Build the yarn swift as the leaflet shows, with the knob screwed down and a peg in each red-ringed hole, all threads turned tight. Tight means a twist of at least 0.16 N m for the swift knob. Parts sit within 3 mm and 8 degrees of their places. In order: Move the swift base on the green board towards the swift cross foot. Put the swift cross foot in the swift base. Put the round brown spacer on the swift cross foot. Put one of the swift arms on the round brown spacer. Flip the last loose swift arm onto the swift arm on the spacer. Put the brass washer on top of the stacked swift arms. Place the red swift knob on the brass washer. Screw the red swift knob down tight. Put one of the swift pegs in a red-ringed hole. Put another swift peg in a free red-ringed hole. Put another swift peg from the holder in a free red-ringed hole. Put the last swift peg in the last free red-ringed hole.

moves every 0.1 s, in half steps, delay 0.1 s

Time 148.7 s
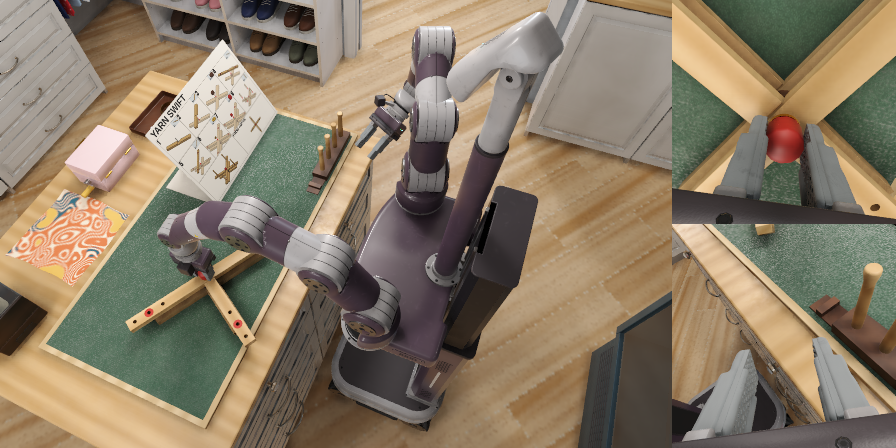C559 R512768470436558450439501580046e549674465 L403784382500600501591500458028e454685360

L500500498500610502500
L500500498500608502500
L500500498500610502500
L500500498500610502500
L500500498500608500500
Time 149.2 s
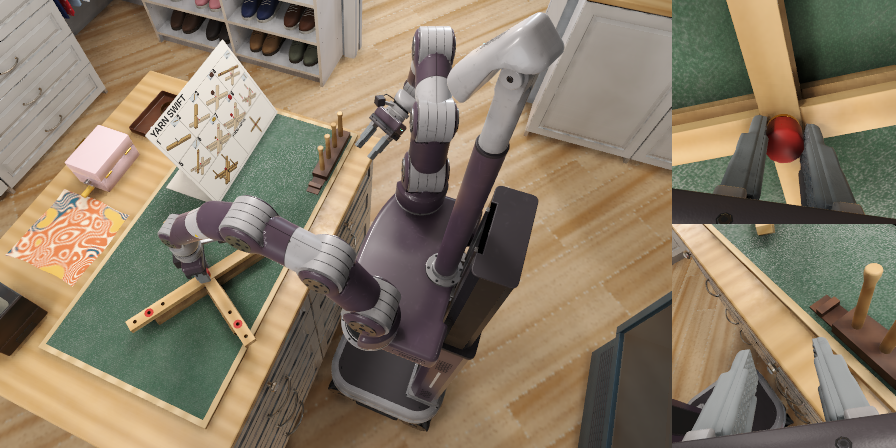C559 R512768469436558450439501580046e549674465 L403784382500600500514500401028e454685360

L500500498500608500500
L500500498500608502500
L500500498500608502500
L500500498500608502500
L500500498500608502500
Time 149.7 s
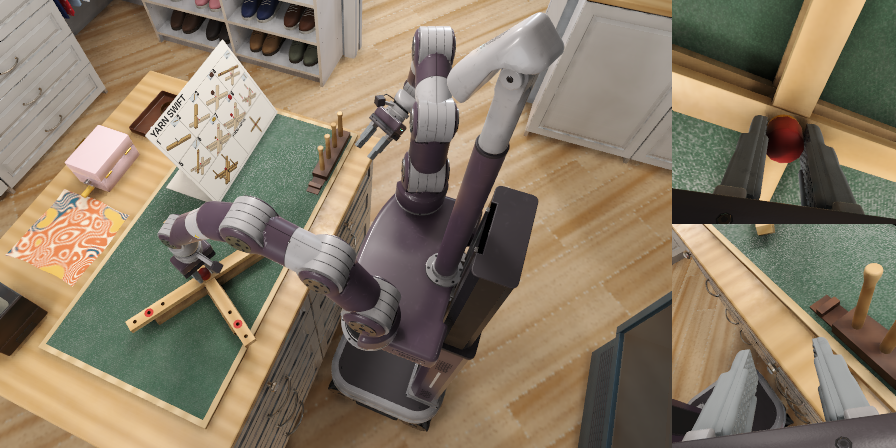C559 R512768469436558450439501580046e549674465 L403785381500600501425500434028e454685360

L500500498500604502500
L500500498500576502500
L500502498500546502500
L500504498500530502500
L500504498500528502500
